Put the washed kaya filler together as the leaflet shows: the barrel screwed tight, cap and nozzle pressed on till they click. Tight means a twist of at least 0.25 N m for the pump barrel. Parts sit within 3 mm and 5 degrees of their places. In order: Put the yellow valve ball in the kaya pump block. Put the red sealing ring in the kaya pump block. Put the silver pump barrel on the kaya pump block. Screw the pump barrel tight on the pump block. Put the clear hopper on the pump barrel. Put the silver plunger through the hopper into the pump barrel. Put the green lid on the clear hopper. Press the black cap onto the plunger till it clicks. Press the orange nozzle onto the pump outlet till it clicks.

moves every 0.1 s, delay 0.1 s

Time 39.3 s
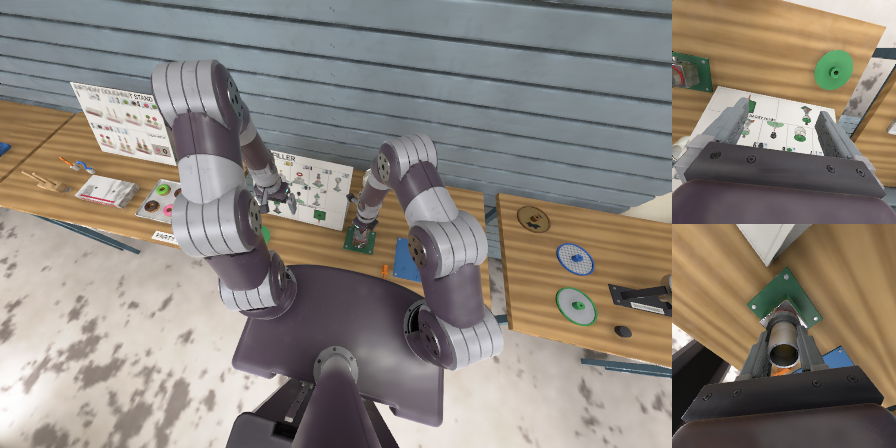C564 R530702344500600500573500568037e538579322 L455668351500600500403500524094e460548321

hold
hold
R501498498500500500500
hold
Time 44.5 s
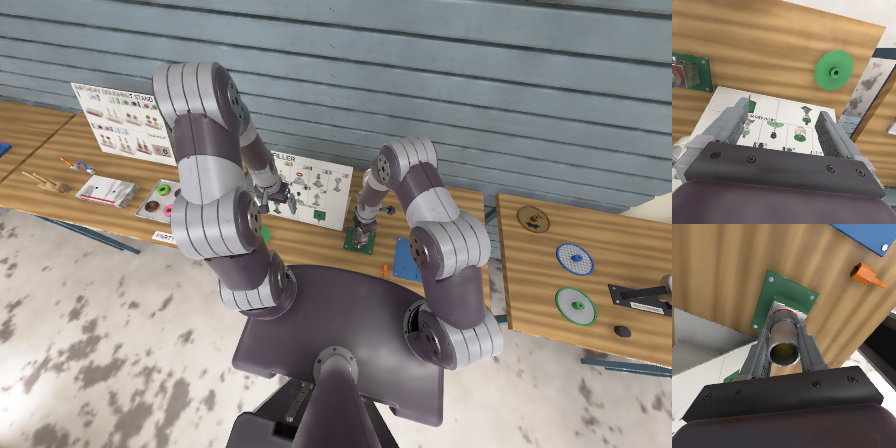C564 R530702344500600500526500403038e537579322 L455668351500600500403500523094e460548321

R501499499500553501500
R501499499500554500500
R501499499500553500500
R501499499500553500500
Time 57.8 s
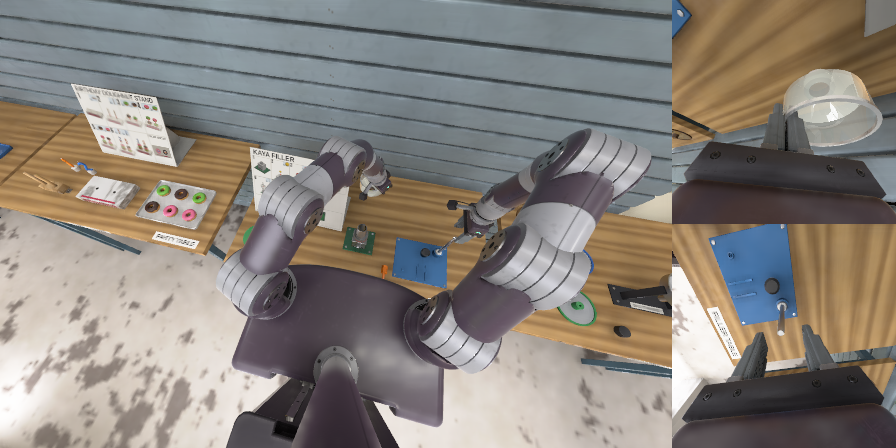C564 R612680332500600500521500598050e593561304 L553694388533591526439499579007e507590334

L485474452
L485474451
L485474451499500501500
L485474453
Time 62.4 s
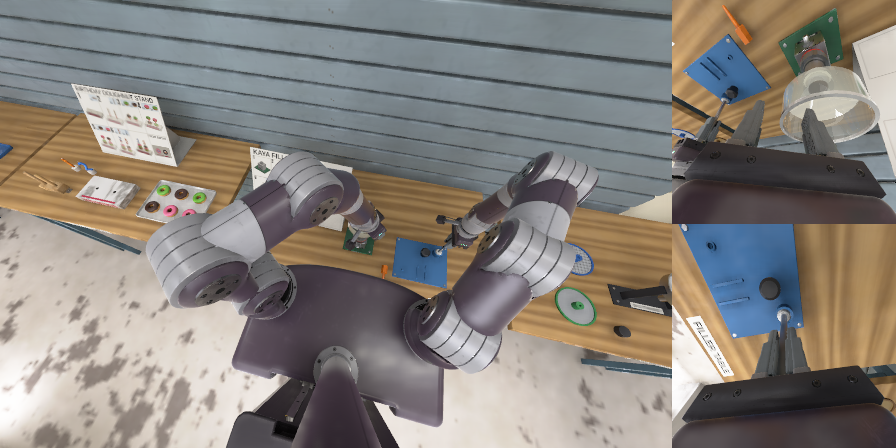C564 R613700330500600500522500598012e598578310 L539677336532592524439500579053e493566298

R495454500 L488459500498500503500
R489449501 L471471502497500504500
R480450502 L454491504496500505500
R469455504499500501500 L446507505496500505500
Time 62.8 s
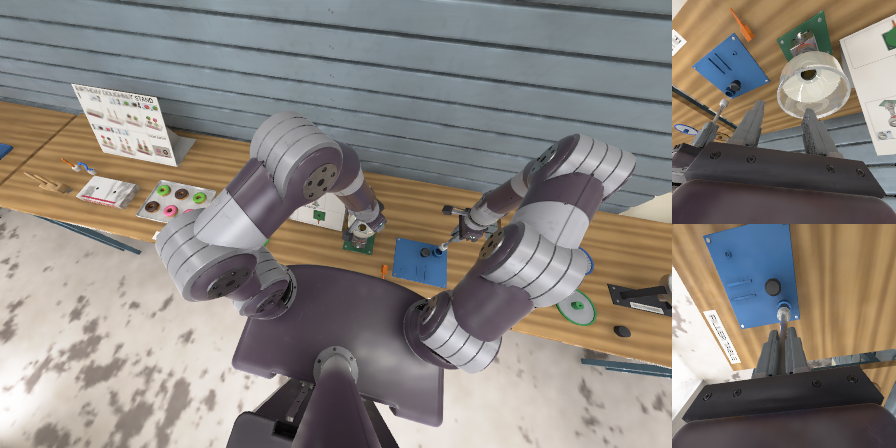C564 R611683331501600501522499598012e592563305 L534664336529593522439500579053e491550299

R461462506e484483493 L446517504497500504500e479510505
R456469507e470475494 L447522504498499504500e480515505
R454473507 L448524504498499505500e482514509
R452474507e480489495 L448523504498500505500e483514512
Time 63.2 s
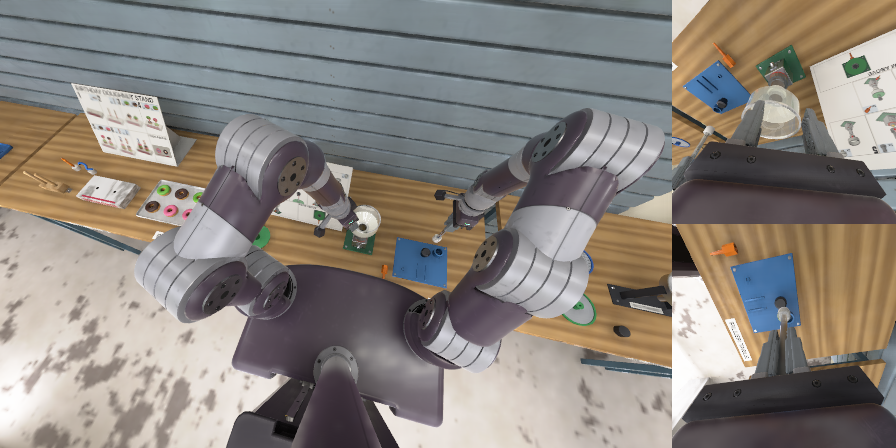C564 R597666333500600500522500598012e581550301 L513669339524595518439501580053e481553300

R451475507e469483492 L448523503497500504500e483514515
R450476507e470485491 L448523504497499504500e482515516
R450476507e472487489 L448523503498499505500e480516516
R451476507e474489489 L448523503498500505500
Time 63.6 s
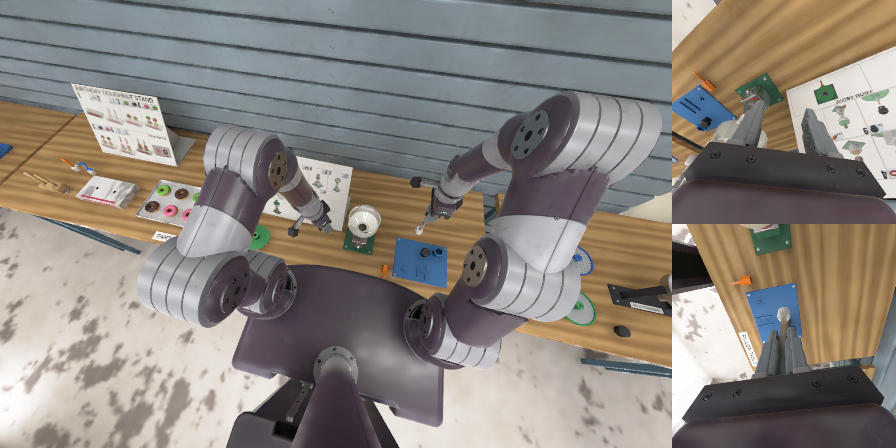C564 R576656336501600500522500598012e567542297 L491679341519597513439501579053e473560305

R451476507 L449523503498500504500
R451476507 L449522504498500504500
R451476507 L449522504498499505500
R450477507 L449522504498499505500
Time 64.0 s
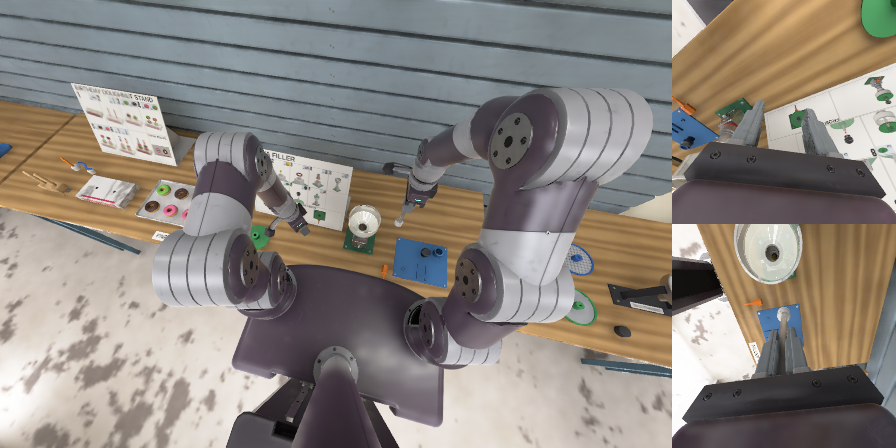C564 R556646340501600500522500598012e557538292 L470688343515598510440501580053e463567312

R451481507 L449522504498500505500
R457490507 L449522504498500505500
R465500505 L449522504498500505500
R479508503 L450522504498500505500
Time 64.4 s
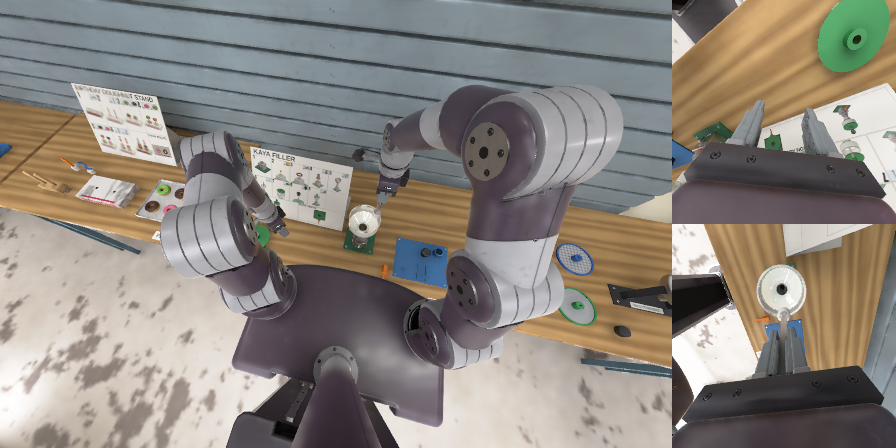C564 R537639343501600500522500598012e549537291 L448698345510599507440501580053e451575320

R490512501 L450523504497499505500
R497510499 L451524503497499505500
R500505498 L454525503497500505500
R501502498 L465525502498500505500
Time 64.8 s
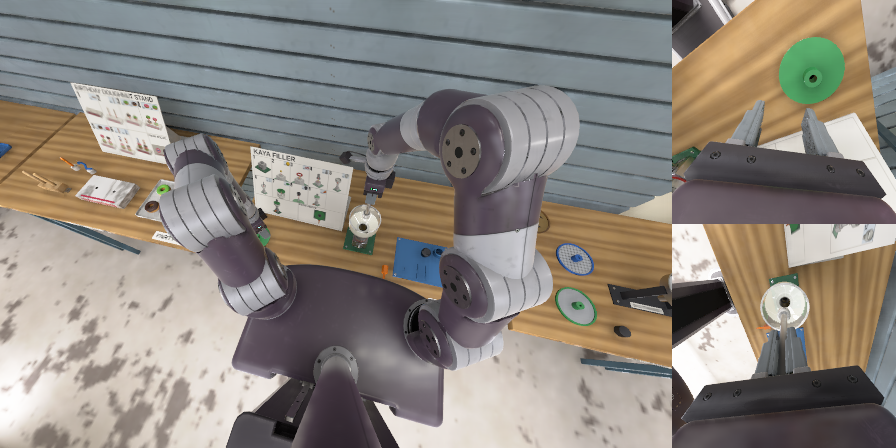C564 R531643344500600500522500598012e546540294 L427708347505600502439501579053e436584326

L478523500
L490513499
L497504499
hold
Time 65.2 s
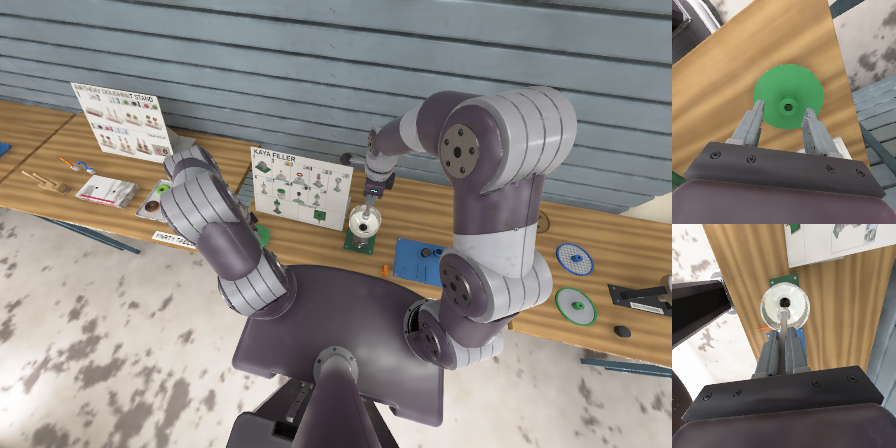C564 R531644344500600500522500598012e546540294 L417717348501600500439500579053e430593329

hold
L500499499
hold
hold
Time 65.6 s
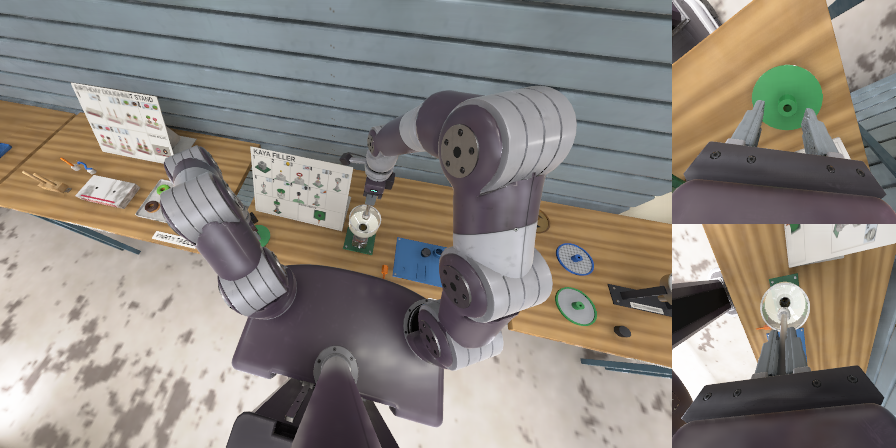C564 R531644344500600500522500598012e546540294 L416717348500600500439500579053e429593329

hold
R502499498 L502499499
R503499498 L503499499
hold
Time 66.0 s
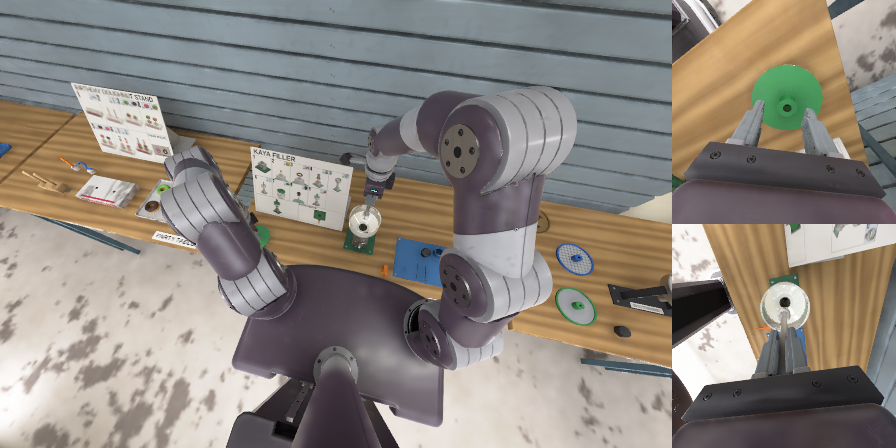C564 R531644344500600500522500598012e546540294 L417717348500600500439500579053e430593329

hold
R501499498
hold
R501502499
R500511500
R500522501
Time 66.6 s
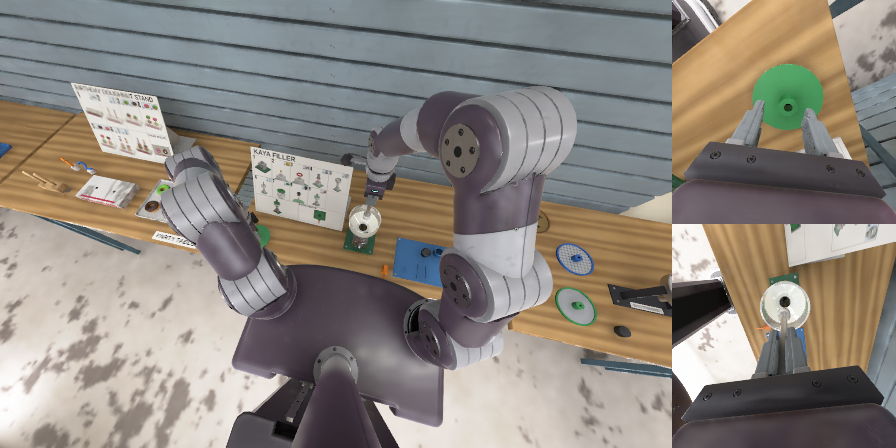C564 R531645344500600500522500598012e546540294 L417717348500600500439500579053e430593329

R500532500
R500536499
R500535499
R501530499
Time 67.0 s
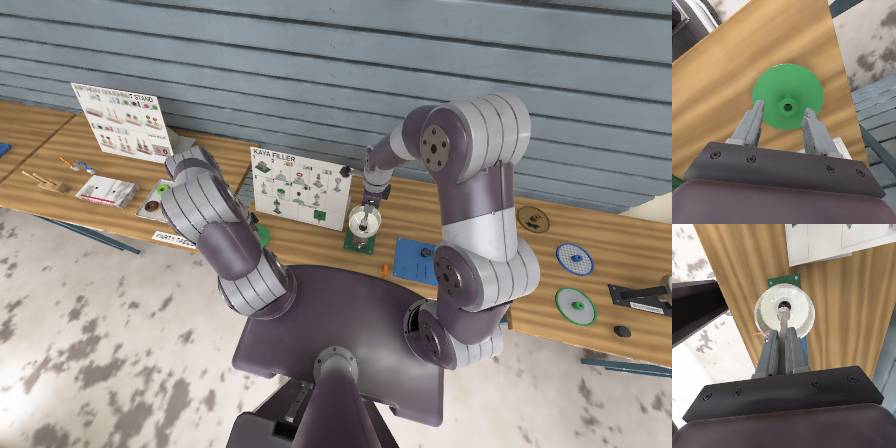C564 R531659344500600499522501598012e544546301 L417717348500600500439500579053e430593329

R501522498
R501517498
R501518498
R501520499
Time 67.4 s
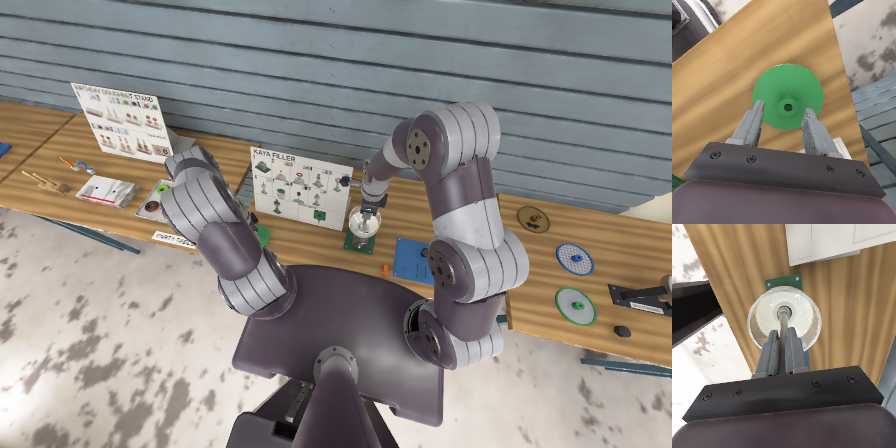C564 R531668344500600500522500598012e542552307 L417717348500600500439500579053e430593329

R501521499
R501518498
R501512498
R501506498
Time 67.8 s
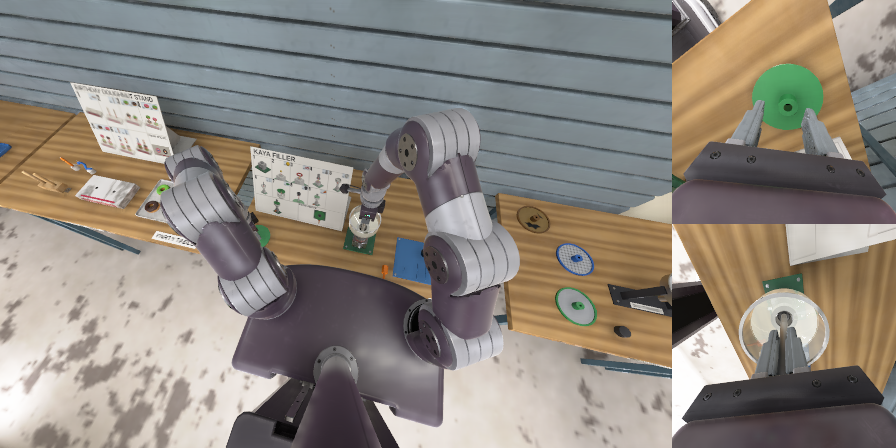C564 R531678344500600500522500598012e541559312 L417717348500600500439500579053e430593329

hold
hold
L499504501
L498510502
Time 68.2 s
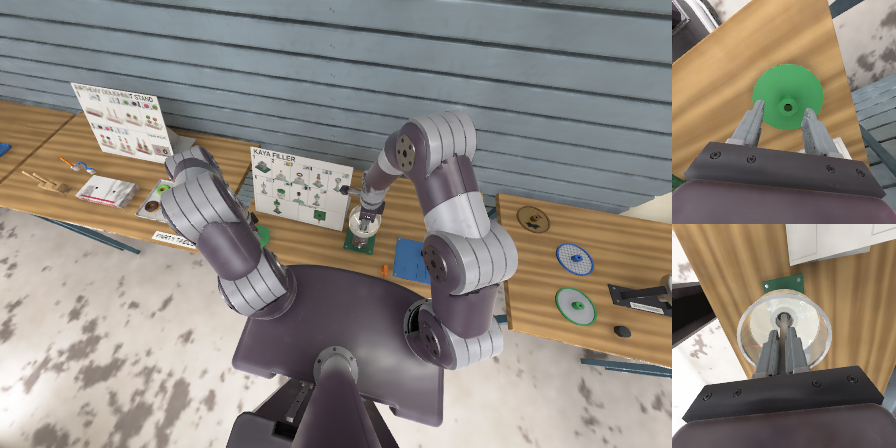C564 R531678344499600500522500598012e541560312 L417717348500600500439500579053e430593329

L498516502
L499519501
L500515500
L500508499
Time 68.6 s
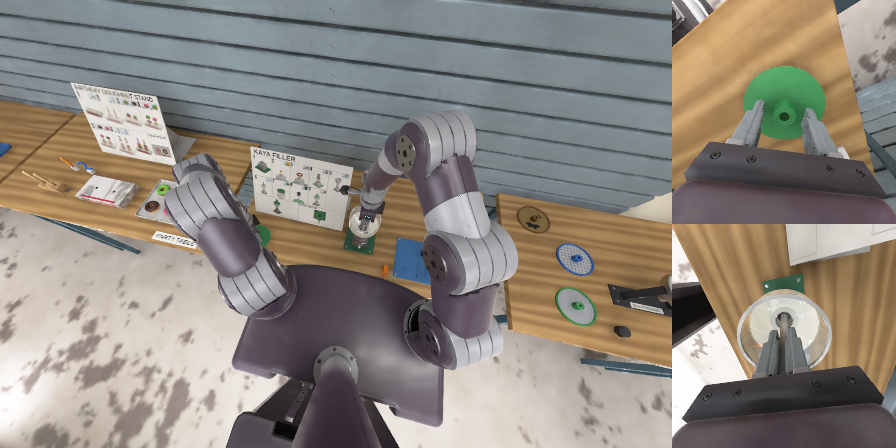C564 R531678344500600500522500598012e541559312 L416725349500600500439500579053e429600330

hold
L501500499
hold
hold
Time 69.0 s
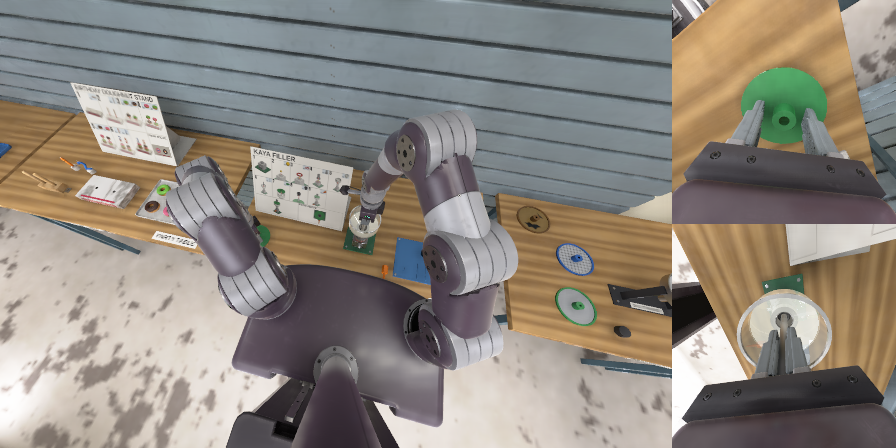C564 R531678344499600500522500598012e541559312 L416726349500600500439500579053e429602331

R501499499500500500540 L500498499500500500466
R501498499500500500540
R501498499500500500531
R501497499 L501497499
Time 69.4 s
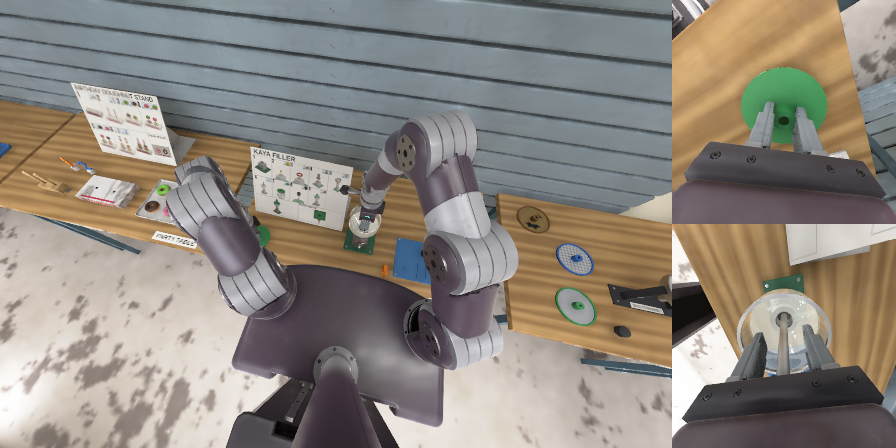C564 R531678344499600500522500598052e541559312 L416726349500600500439500579029e429602331

R500489499 L502489499
R500480499 L505478499
R501468498 L517468500
R503461497 L530463500
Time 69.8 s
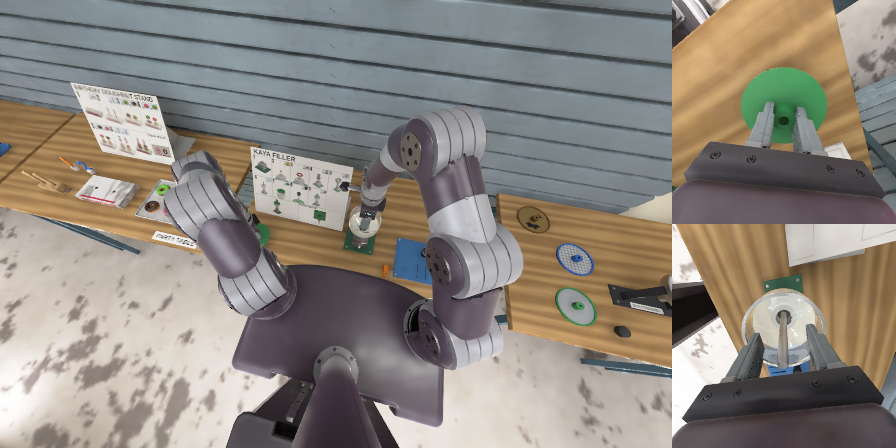C564 R531672344500600500522500598060e542556310 L418720349500600500439500579029e430598330

R509464497 L539464500
R518475496 L543466501
R529499494 L544468502
R538521491 L544469502
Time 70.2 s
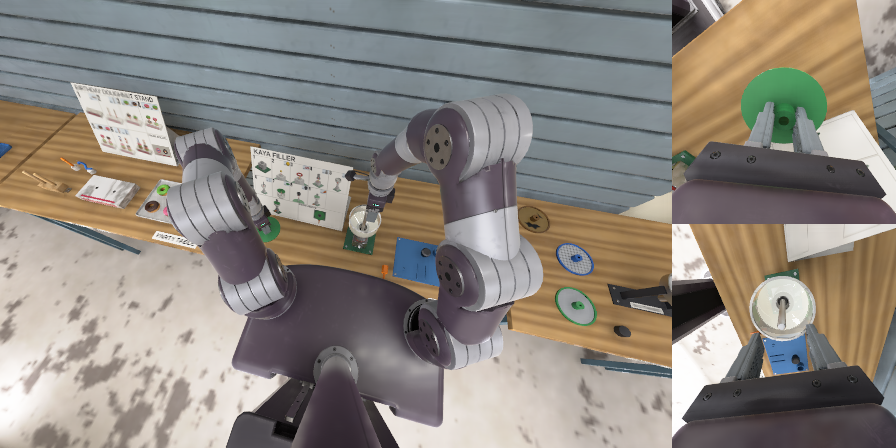C564 R536660343499600501522500598060e545547303 L434705350499600501439499579029e441583331

R541532490 L544469501
R541534490 L544469501
R541535490 L544469501
R540535489 L544469500
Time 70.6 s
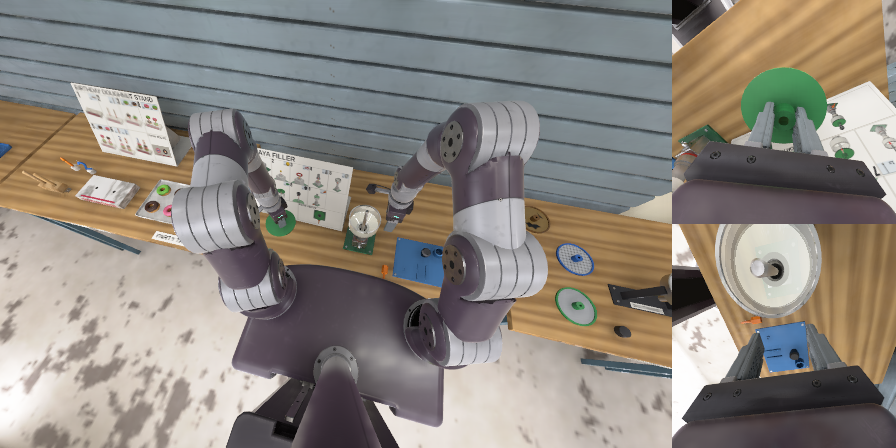C564 R552673340499600500522501598060e554552308 L452693351499600501439499579029e455571328

R540535490 L544468501
R540535490 L544468501
R540535490 L544469502
R540536490 L544469502
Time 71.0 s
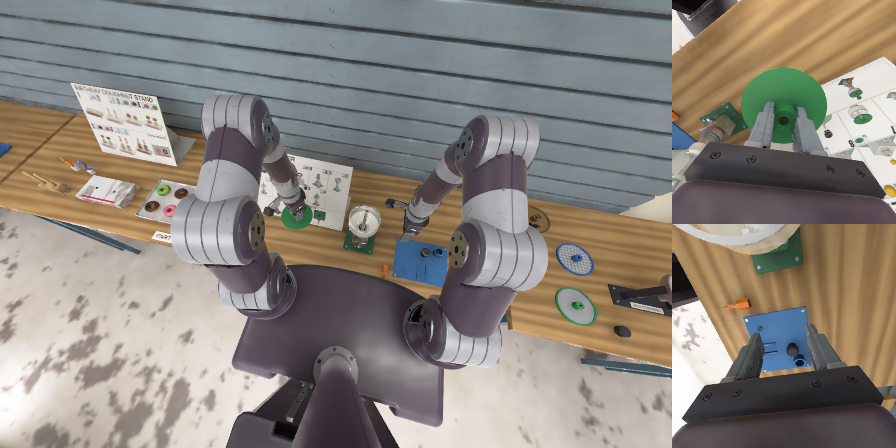C564 R569688336499600500521501598060e565563315 L470679352499600501439499579029e467560323

R540535491 L544469501
R540535490 L544469501
R540535490 L544469501
R539534490 L543469502
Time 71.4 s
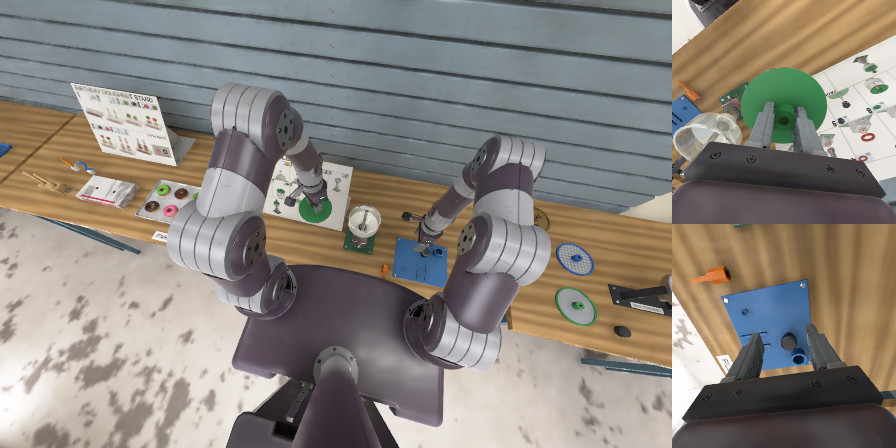C564 R586703333499600500522501598060e580576318 L488667353499600501439499579029e477552316

R532529491 L538473501
R524522494 L531477501499500499500
R513511496 L522483501
R504503498 L515488501
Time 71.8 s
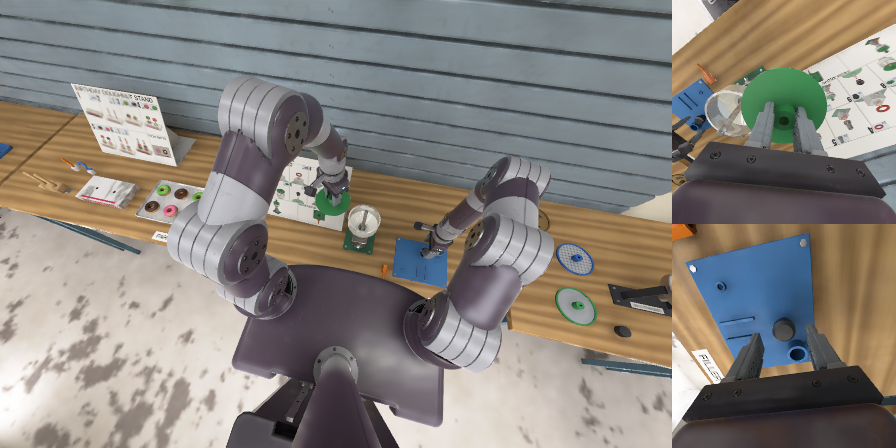C564 R598715330499600500522501598060e591588317 L502656354499600500439499579029e482548311

L508493500
R499499499500501499500 L504496499
hold
hold
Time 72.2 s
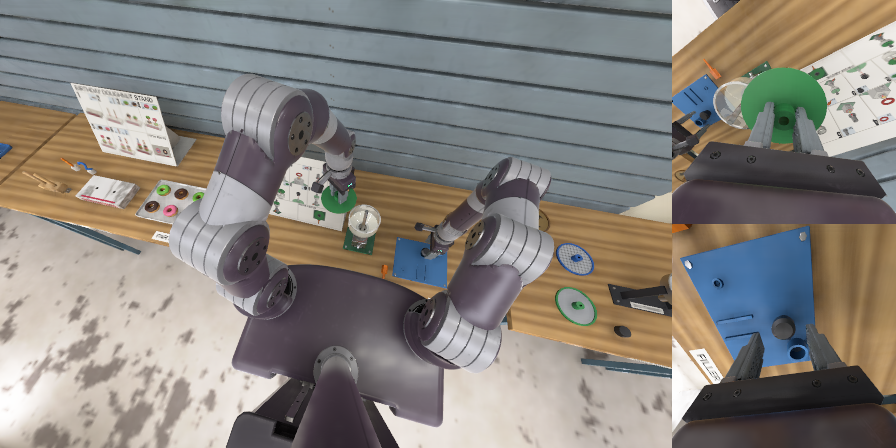C564 R599715330500600500522500597060e592589317 L506654354500600500439500579029e484547310

hold
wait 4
R498499500 L498499499
R497499500
R498499500
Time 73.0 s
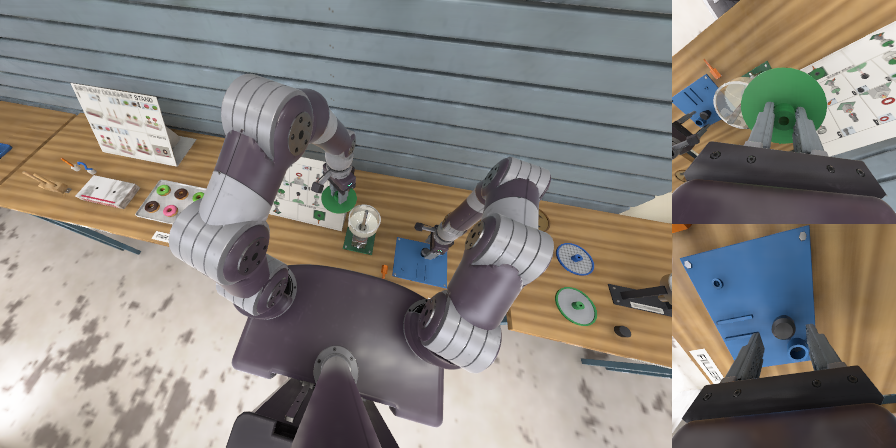C564 R598715330500600500522500597060e592589318 L506654354500600500439500579029e484547310

hold
hold
hold
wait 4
L509499495
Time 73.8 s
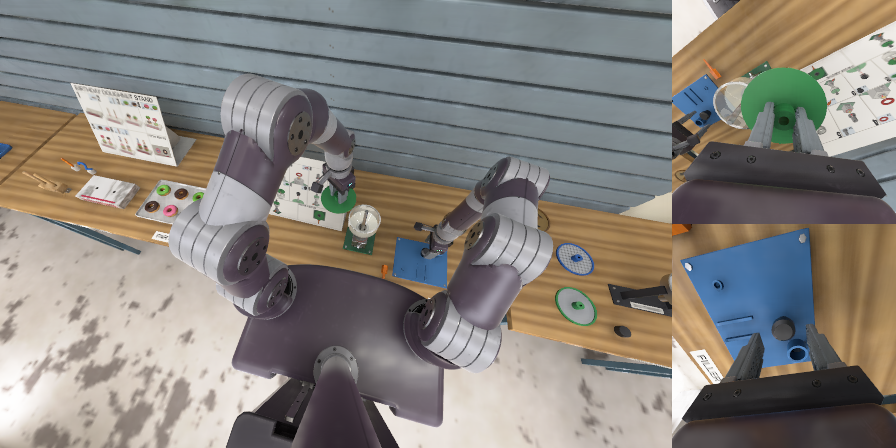C564 R598715330500600500522500597060e592589318 L506654354500600500439500579029e484547310

L521499490
L530499486
L535499484
L536498484
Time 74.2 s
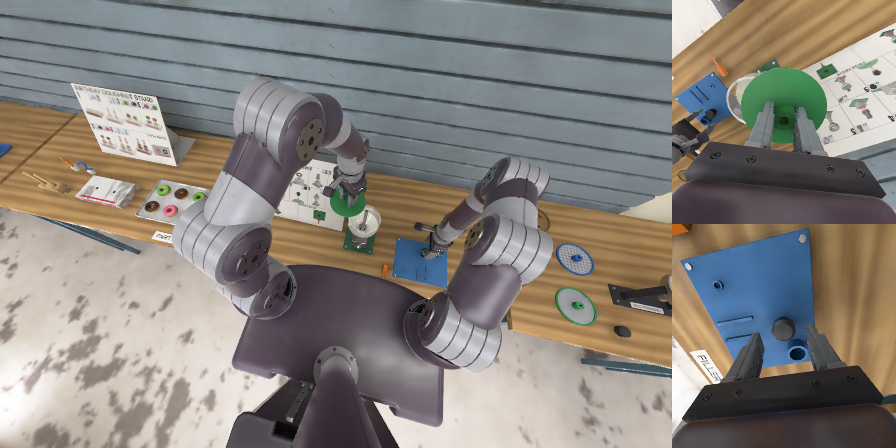C564 R598715330500600500522500597060e592589318 L518654349499600500439499579029e489548308

L533499485
L524501488
L515504493
L506507496
